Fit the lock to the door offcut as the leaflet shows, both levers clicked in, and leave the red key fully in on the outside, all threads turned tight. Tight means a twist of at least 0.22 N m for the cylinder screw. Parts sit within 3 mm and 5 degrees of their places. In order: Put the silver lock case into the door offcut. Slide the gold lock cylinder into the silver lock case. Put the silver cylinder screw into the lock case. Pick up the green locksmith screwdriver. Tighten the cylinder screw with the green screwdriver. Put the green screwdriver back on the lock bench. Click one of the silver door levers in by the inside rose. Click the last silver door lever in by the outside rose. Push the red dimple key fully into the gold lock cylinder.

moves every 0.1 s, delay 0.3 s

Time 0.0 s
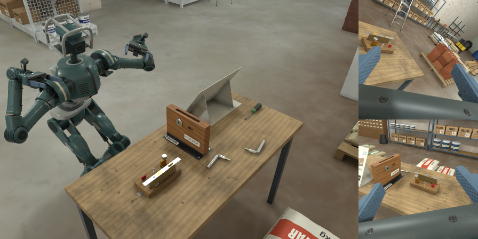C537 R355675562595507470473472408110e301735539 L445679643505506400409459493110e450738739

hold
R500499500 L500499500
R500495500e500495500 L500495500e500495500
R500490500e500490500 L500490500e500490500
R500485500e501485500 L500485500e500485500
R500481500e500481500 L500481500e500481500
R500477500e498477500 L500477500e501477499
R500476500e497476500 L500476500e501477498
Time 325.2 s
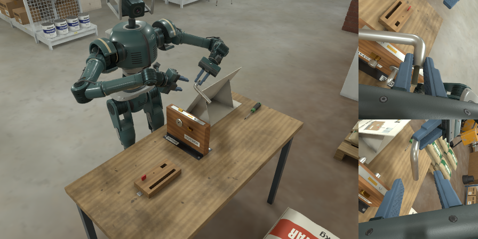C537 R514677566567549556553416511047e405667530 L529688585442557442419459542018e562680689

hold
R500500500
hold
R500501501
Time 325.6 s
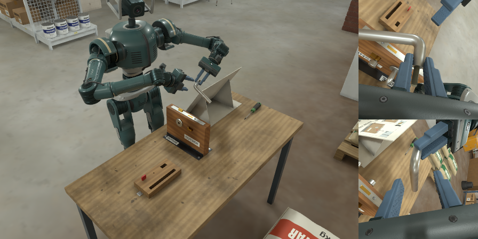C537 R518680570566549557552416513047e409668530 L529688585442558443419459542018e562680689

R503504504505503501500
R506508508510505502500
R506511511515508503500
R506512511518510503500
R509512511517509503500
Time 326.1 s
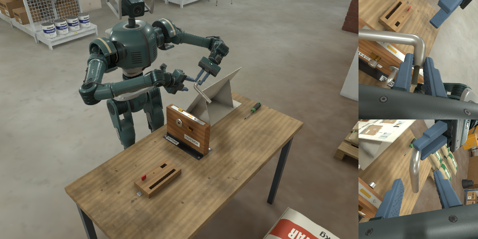C537 R520682572568546558554416505047e409670530 L529688585442558443419459542018e562680689

R512511513512506502500
R514510513506503501500
R513507511
R508504506
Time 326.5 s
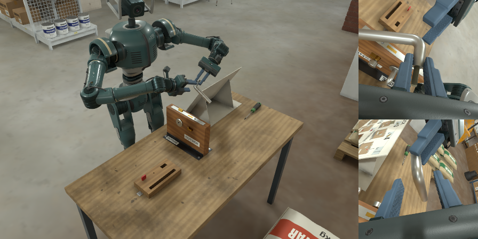C537 R524687577573536558556420479047e410675531 L529688585442558443419459542018e562680689

R502501502
hold
hold
R500500500500500500460
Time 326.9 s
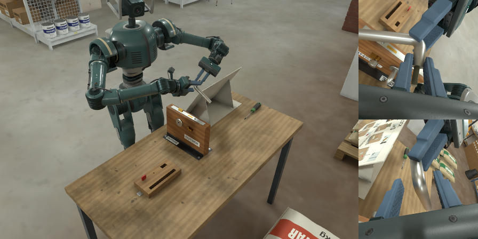C537 R527689580573535558556421477047e414676532 L529688585442558443419459542018e562680689

R500500500500500500460
R500500500500500500460
R500500500500500500465
hold
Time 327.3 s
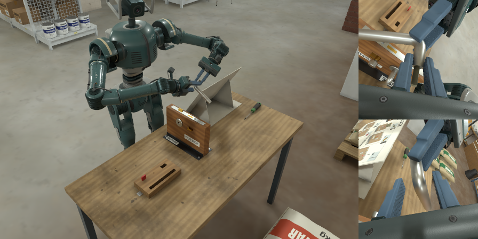C537 R527689580573535558556421477034e414676532 L529688585442558443419459542018e562680689

hold
hold
hold
L500500500500500501518
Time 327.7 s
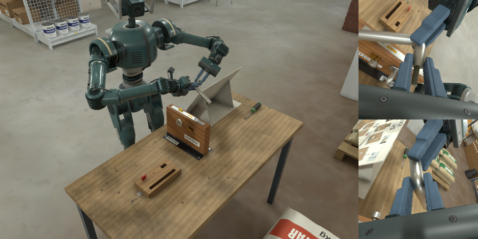C537 R527689580573535558556421477018e414676532 L529688585442558443419459542018e562680689

hold
hold
L500500500
hold
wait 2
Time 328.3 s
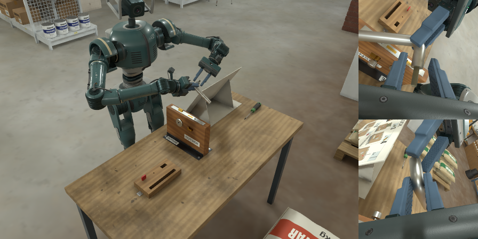C537 R527689580573535558557421477018e414676532 L529688585441557443419459542036e562680689

hold
R493506494502501503500 L508492508
R484514485503501507500 L516484516
R474519475503501511500 L522479521
R467522467503501513500 L528478524500499499500
R463526462504501515500 L539481527501496497500
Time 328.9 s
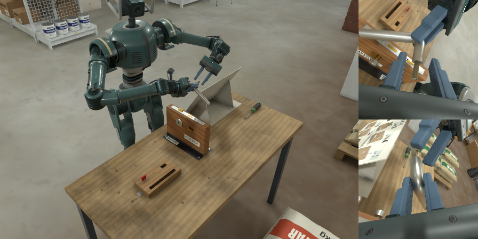C537 R524692577572538559560424475018e411677531 L532685588441557443419459542036e562679691

R461528463505501515500e472498501 L548487529503492495500
R462532465506503515500e473498502 L555496528505486492500
R463536468507505516500e477501503 L557503526507481489500
R465541473509506516500e480505504 L556508522508479487500
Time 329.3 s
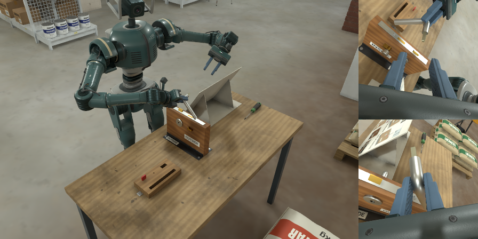C537 R509702562564548560574440470018e399677531 L548677600447560440415461536036e562674701

R468546478511508515500e485507504 L555509520508478486500
R475552487513512515500 L556509521508477485500
R484553497514514515500 L554508522508477486500
R496546510514513512500 L550507521507480488500
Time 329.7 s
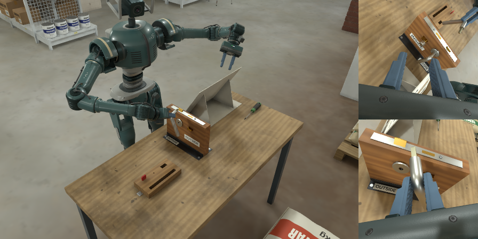C537 R494720550557554562582464456018e390678533 L573680610479574436403476504036e560669710

R507535517512511509500 L544505519506484490500
R509521515509508508500 L532503515504489492500
R507510509507506507500 L521501511503493495500
R503503504504503504500 L510500505502496498500
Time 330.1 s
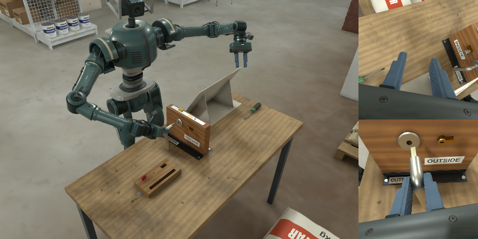C537 R491740552559552562576490436018e390685535 L595682619511581443404495474036e559666714

L503500501
hold
hold
hold
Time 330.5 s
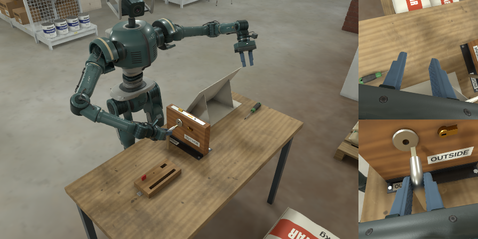C537 R493742555559552562573499431018e392687535 L601683622519582446406500467036e559666714

hold
R500499500
hold
R500499500
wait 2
R499501506502500499500
R499503513503501499500
R501503515502501499500
R503502512501500499500
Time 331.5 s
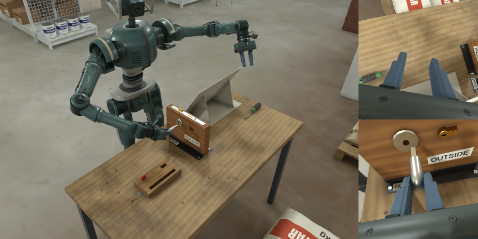C537 R493742555559552562573499432018e392687535 L600683622519582446406500467036e559666714

R503501507
hold
hold
hold
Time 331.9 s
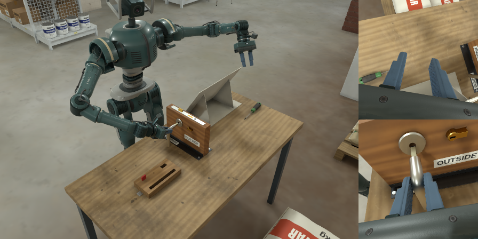C537 R494743561560549563573500431018e392689536 L600683622519582446406500467036e559666714

R501500500
R503500501501500500500
R504501503
R504500504
R503500504
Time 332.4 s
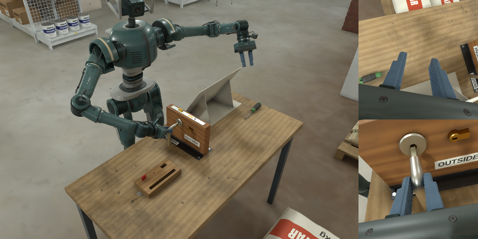C537 R495744561560549564573500431018e392689536 L600683622519582446406500467036e559666714

R504499504
R504500504
R503500504
R503499504
